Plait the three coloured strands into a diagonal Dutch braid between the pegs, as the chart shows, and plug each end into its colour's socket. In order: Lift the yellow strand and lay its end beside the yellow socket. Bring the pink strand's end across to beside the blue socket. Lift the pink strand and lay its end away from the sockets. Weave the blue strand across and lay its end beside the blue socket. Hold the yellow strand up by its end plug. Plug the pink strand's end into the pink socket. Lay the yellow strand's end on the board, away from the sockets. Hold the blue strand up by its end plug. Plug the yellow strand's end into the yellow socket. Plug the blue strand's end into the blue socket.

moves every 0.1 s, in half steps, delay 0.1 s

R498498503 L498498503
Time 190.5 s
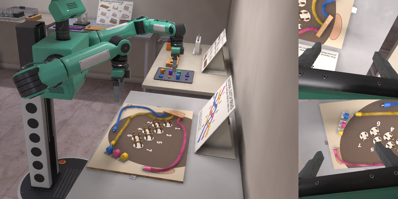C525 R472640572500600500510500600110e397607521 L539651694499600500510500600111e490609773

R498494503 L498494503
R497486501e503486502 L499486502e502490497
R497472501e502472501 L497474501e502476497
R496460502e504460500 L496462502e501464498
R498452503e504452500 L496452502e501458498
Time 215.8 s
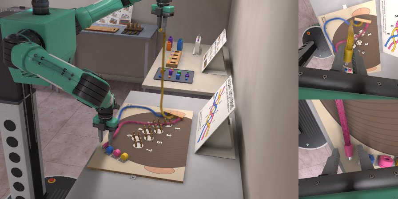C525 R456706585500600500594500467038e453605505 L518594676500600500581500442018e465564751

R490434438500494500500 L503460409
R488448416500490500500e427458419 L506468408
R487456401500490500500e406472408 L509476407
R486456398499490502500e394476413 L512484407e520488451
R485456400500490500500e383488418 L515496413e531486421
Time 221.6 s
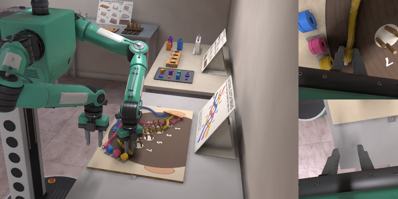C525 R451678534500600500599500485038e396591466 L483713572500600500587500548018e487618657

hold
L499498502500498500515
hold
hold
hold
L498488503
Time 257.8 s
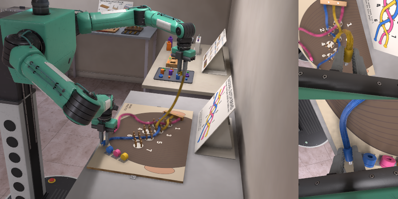C525 R454710584499600500596500472017e445618500 L543638636500600500576500435018e490582713

R498504499
hold
hold
R497498501500498500515
hold
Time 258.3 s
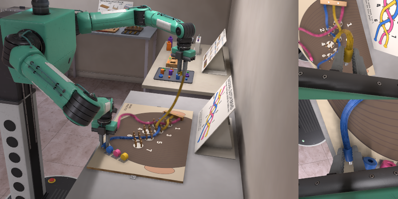C525 R454712584500600500597500476017e445619500 L543638636500600500576500435018e490582713

hold
hold
R500496500
R500480500
R499462502500502500506
R499446509
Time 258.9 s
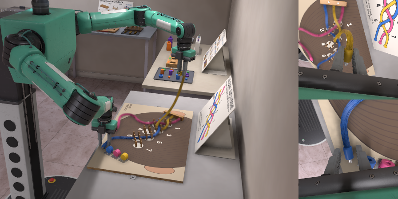C525 R455710584500600500597500477032e445618499 L543638636500600500576500435018e490582713

R502442520
R508458545498504499500e535484535
R515478572498508499500e551500563
R521492590499508502500
R521496597500508500500
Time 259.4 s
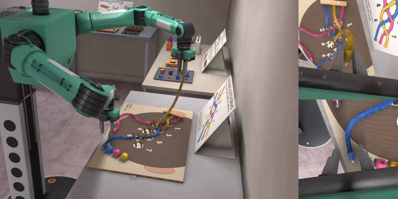C525 R457700596500600500596500472038e451614506 L543638636500600500576500435018e490582713

R519496597500510500500
R517496592501510498500
R515496572
R510498550500504500500
R505498526
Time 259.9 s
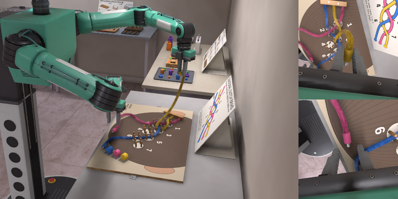C525 R462699618500600500594500466038e462620527 L543638636500600500576500435018e490582713

hold
R498498499501500498500
hold
hold
hold
hold
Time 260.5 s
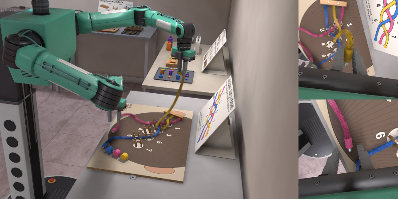C525 R462699620500600500594500465038e463620531 L543638636500600500576500435018e490582713

hold
R499500497
hold
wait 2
R497516501
R497534501500502500500
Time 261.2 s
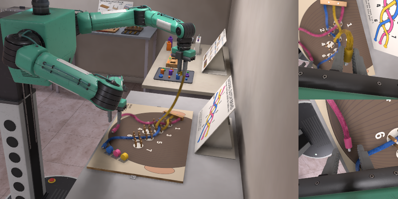C525 R463699620500600500594500465038e463620530 L543638636500600500576500435018e490582713

R497546501e496522507
R497550501
R499544502
R497534501501502498500
R497518501
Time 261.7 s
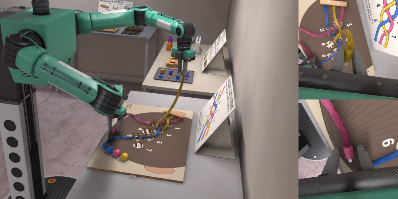C525 R463712621500600500593500464038e461626532 L543638636500600500576500435018e490582713

hold
hold
R498500499500500500496
hold
hold
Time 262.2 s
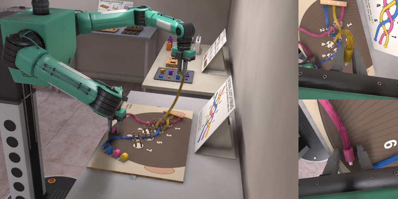C525 R463713621500600500593500463034e461628533 L543638636500600500576500435018e490582713

hold
R498498499500500500466
hold
hold
hold
hold
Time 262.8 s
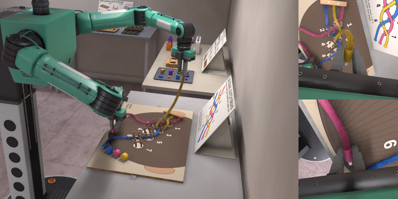C525 R463713621500600500593500463017e461628533 L543638636500600500576500435018e490582713

hold
R498480499
R504458498500504500500
R513432494500508500500
R523416488500508500500
R527408486500506500500
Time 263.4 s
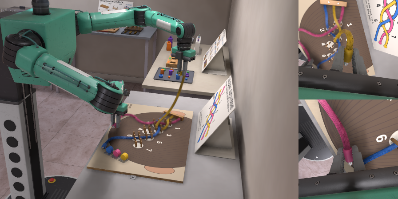C525 R465703620500600500592500460017e462624531 L543638636500600500576500435018e490582713

R529406487500506500500
R526406488500506500500e508438484
R526404488500508500500e505442484
R526402488500510500500e502446485
R529402487500510500500e500446484
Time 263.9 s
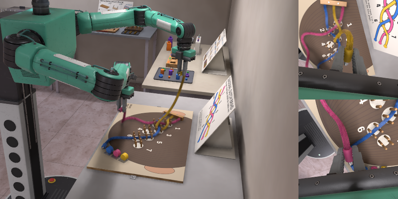C525 R472678617500600500589500454017e463608526 L543638636500600500576500435018e490582713

R531400488500508500500
R529402487500508500500
R529404487500510500500
R529406490500510500500
R534408490498508499500
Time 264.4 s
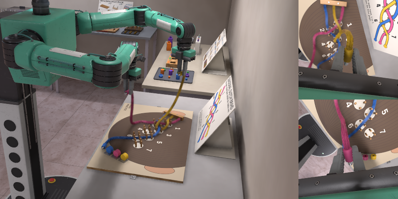C525 R481653613500600501585500447017e463594522 L543638636500600500576500435018e490582713

R533414492
R532426493500506500500
R532434493500508500500
R533448492
R534460495
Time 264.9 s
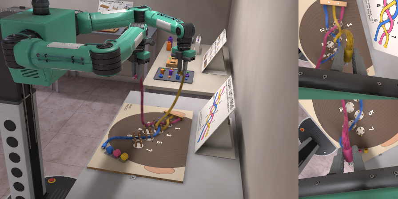C525 R490632612500600500581500442017e463583522 L543638636500600500576500435018e490582713

R535476493
R531488491
R529502487
R529512483
R531526476
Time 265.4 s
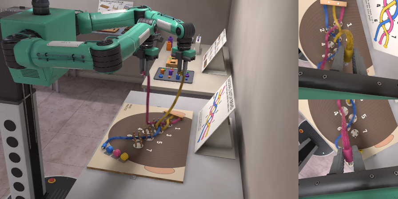C525 R499629609500600500581500442017e463581523 L543638636500600500576500435018e490582713

R528536473
R521546466
R512552461
R504556454
R499560448
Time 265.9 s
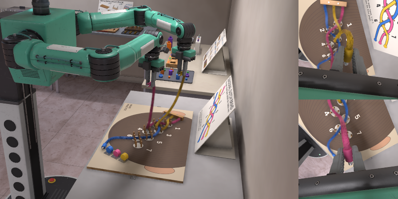C525 R505641601500600500581500442017e462587519 L543638636500600500576500435018e490582713

R491560445
R484564446e475526457
R472562453e474526458 Le501498494
R463558461
R449558472
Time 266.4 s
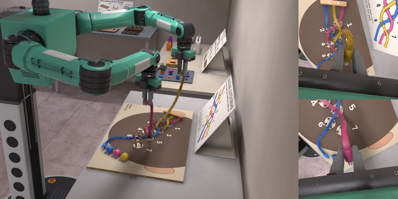C525 R502657587500600500581500442017e455595508 L543638636500600500576500435018e490582713

R440562480
R433560490
R428560499
R429558506502500501500
R433558511
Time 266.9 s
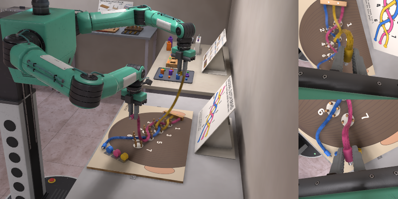C525 R486674584501600500581500442017e449603500 L543638636500600500576500435018e490582713

R441558516
R451558520
R461556519
R468556514e501530510
R476554504
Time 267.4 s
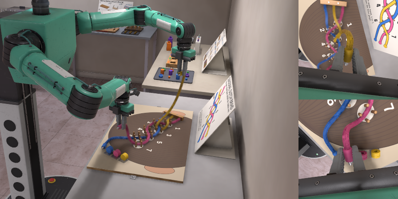C525 R473689588500600500581500442017e447613500 L543638636500600500576500435018e490582713

R487550495
R496546484
R504542477
R511538469
R518536466
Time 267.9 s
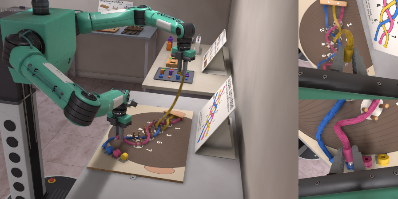C525 R472703585500600500581500442017e445619500 L543638636500600500576500435018e490582713

R520530467
R517526471
R515518479
R511512486
R508506491
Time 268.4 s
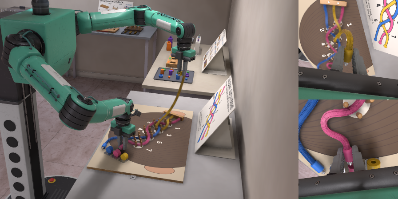C525 R477710577500600500581500442017e442622497 L543638636500600500576500435018e490582713

R505504496
R500500500
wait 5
R499498502
hold
hold
hold
R495502497
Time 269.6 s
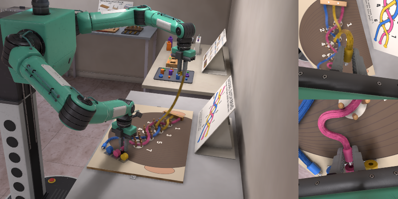C525 R478711577500600500581500442017e441622497 L543638636500600500576500435018e490582713

R494504494
R492504493
R492500493
R491500492
R489498491
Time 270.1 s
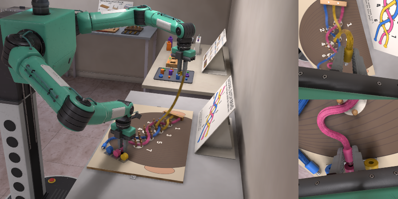C525 R477712575500600500581500442017e440622496 L543638636500600500576500435018e490582713

R492498493
hold
hold
R492500493
R487500487
R484498484
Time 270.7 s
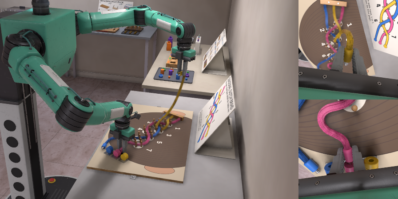C525 R476711574501600501581500442017e439622495 L543638636500600500576500435018e490582713

R484500481
R484500484
R486500485
hold
R487500487
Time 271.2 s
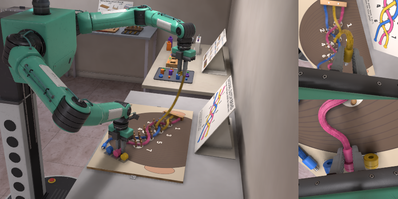C525 R475711573502600502581500442017e437622493 L544638636500600500576500435018e490582714

R491500492e509494505
R495500497
R497500501
R500500504
hold
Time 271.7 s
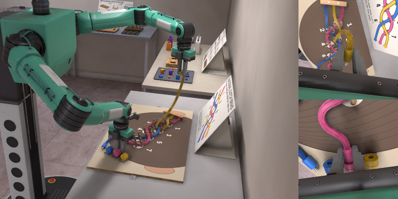C525 R475711573501600501581500442017e438621494 L543638636500600500576500435018e490582713

hold
hold
R499498502501500498515 L485488498
R498494503 L467476492500498500500
R499476502 L444464485500494500500
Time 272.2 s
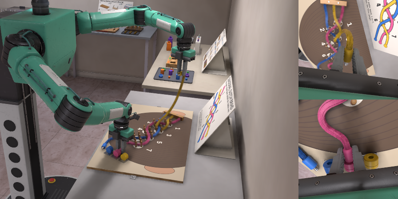C525 R475712573500600500581500442027e439621494 L542637635500600500576500435018e490582713

R497454498500500500506 L426460476500492500500e494476506
R487436483 L415462470500492500500e495478504
R472430465500498500500 L415468467499492502500e498480496
R460432443500494500500 L417476467499494502500
R446442426499492502500 L419484468
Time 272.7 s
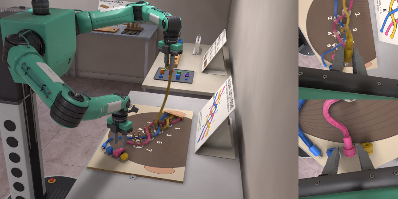C525 R472700569501600500582499442038e435615489 L525629629501600500580499440018e489576716

R442448418499492502500 L424492468
R440448417499492502500e408454440 L428498468
R441448420499492502500 L434510470
R445450425500492500500 L439520473
R454460440500494500500 L448530478
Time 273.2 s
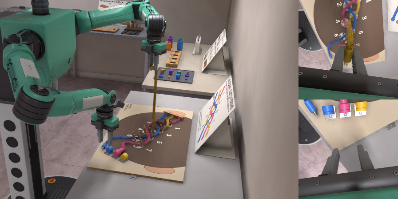C525 R458685548501600500586499449038e412603472 L505627620500600500581500441018e489574712

R466470456499496502500 L455536482500498500500e506508483
R483484478 L464546490
R494494494 L472554497
L478562505
L484566511
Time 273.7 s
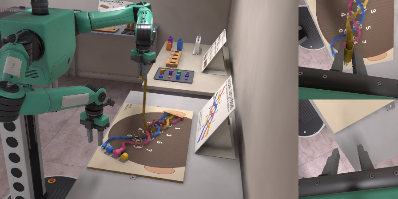C525 R451679538500600500587500452038e397599467 L494639616500600500581500442018e491578709

L487572522
L490572532e497534524
L494574541
L497574547
L495574555
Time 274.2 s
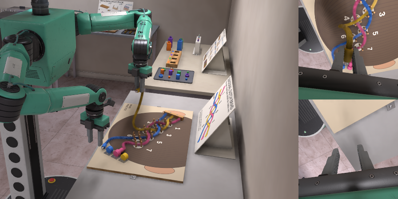C525 R451679538500600500587500451038e397599467 L492657621500600500581500442018e491587714

L492574563
L487572564
L484568565e478532552
L478564564e476528551
L471562560500496500500e476528548
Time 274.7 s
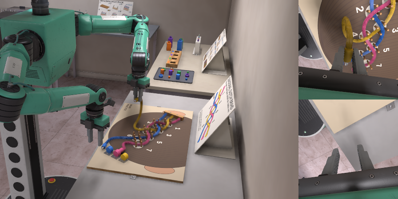C525 R451679538500600500587500451038e397599467 L490677637500600500581500442018e486598727

L462562556e476528544
L457560551500496500500
L452560546500494500500
L450558537500494500500
L451556527500494500500
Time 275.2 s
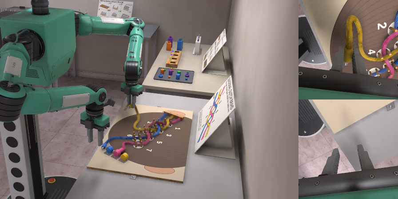C525 R451679538500600500587500451038e397599467 L480694651500600500583500445018e479606738

L451554520500492500500
L457554509500492500500
L465552500500494500500
L480544495500496500500
L490534494500496500500e506518483
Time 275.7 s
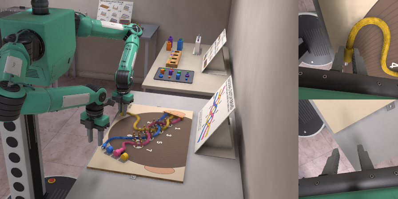C525 R451679538500600500587500451038e397599467 L468708655500600500586500450018e476616740

L496520495
hold
hold
L499498502498500499515
hold
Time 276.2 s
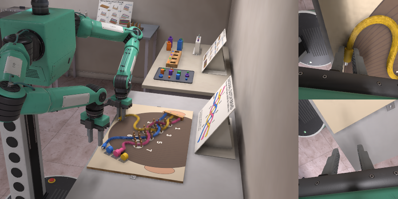C525 R451679538500600500587500451038e397599467 L467713653500600500587500451018e477618737

hold
hold
L497496501
L497480501
L498460499500498500506
L497444493
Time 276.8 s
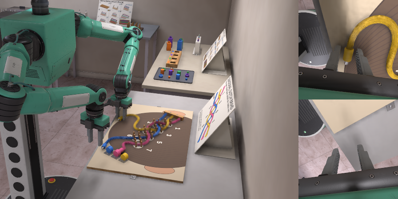C525 R451679538500600500587500451038e397599467 L467712654500600499587500451033e477618738

L494440483
L488458453500494500500
L484480425500490500500
L479494406502490501500e543524402
L478496401500490500500e538524394
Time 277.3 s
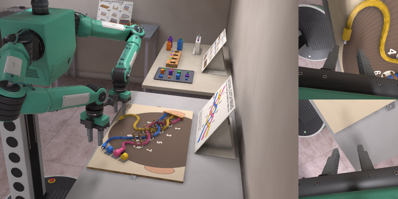C525 R451679538500600500587500451038e397599467 L466701644500600499589500455039e481615731

L477496398500488500500e530526392
L476496400500488500500e522528394
L476498400498488499500e514528394
L478498401498488499500e509524396
L478496401498490499500
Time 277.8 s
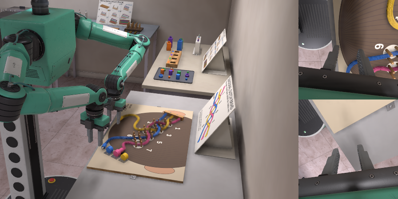C525 R451679538500600500587500451038e397599467 L460700617500600500594500465039e489622703

L478496401500490500500
L477496402500488500500
L479496406498488499500
L481498426498492499500
L487498448498494499500
